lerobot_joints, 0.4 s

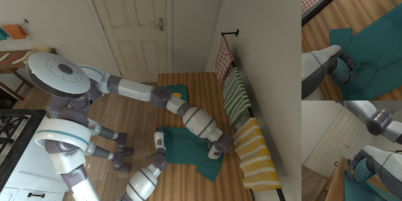R joints 53 46 -54 112 125 -39 -80, 512 34 818, -1 70 -71, 1 71 70, 16, tips 22 40 153, 30 76 154, 6 76 154. L joints 106 -5 -90 35 78 -84 -49, 870 -54 820, 0 67 -74, 0 74 67, 16, tips 22 -40 153, 30 -76 155, 6 -76 155. Torso joints 434. Base. Camera 610 -421 1886, -14 57 -81, 99 8 -12
{"right_j1.pos": 52.9, "right_j2.pos": 46.0, "right_j3.pos": -53.7, "right_j4.pos": 112.0, "right_j5.pos": 124.7, "right_j6.pos": -38.7, "right_j7.pos": -80.3, "right_grip.pos": 13, "right_thumb_x.pos": 21.7, "right_thumb_y.pos": 39.9, "right_thumb_z.pos": 153.1, "right_index_x.pos": 29.9, "right_index_y.pos": 75.9, "right_index_z.pos": 154.3, "right_middle_x.pos": 6.0, "right_middle_y.pos": 76.0, "right_middle_z.pos": 154.3, "left_j1.pos": 105.6, "left_j2.pos": -4.7, "left_j3.pos": -90.0, "left_j4.pos": 35.0, "left_j5.pos": 78.4, "left_j6.pos": -84.3, "left_j7.pos": -49.0, "left_grip.pos": 13, "left_thumb_x.pos": 21.6, "left_thumb_y.pos": -39.7, "left_thumb_z.pos": 153.1, "left_index_x.pos": 29.9, "left_index_y.pos": -76.2, "left_index_z.pos": 154.5, "left_middle_x.pos": 5.7, "left_middle_y.pos": -76.1, "left_middle_z.pos": 154.8, "t1.pos": 434.2, "forward.pos": 0.0, "left.pos": 0.0, "turn_left.pos": 0.0}

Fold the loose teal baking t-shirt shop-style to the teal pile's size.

{"right_j1.pos": 53.5, "right_j2.pos": 46.2, "right_j3.pos": -54.2, "right_j4.pos": 112.5, "right_j5.pos": 124.9, "right_j6.pos": -38.3, "right_j7.pos": -79.8, "right_grip.pos": 23, "right_thumb_x.pos": 21.4, "right_thumb_y.pos": 32.7, "right_thumb_z.pos": 153.2, "right_index_x.pos": 29.8, "right_index_y.pos": 83.1, "right_index_z.pos": 154.2, "right_middle_x.pos": 6.0, "right_middle_y.pos": 83.1, "right_middle_z.pos": 154.2, "left_j1.pos": 105.9, "left_j2.pos": -4.4, "left_j3.pos": -89.8, "left_j4.pos": 35.4, "left_j5.pos": 78.4, "left_j6.pos": -84.7, "left_j7.pos": -48.8, "left_grip.pos": 22, "left_thumb_x.pos": 21.2, "left_thumb_y.pos": -32.9, "left_thumb_z.pos": 153.2, "left_index_x.pos": 29.9, "left_index_y.pos": -83.0, "left_index_z.pos": 154.6, "left_middle_x.pos": 5.7, "left_middle_y.pos": -83.1, "left_middle_z.pos": 154.9, "t1.pos": 435.1, "forward.pos": 0.1, "left.pos": -0.1, "turn_left.pos": 0.0}
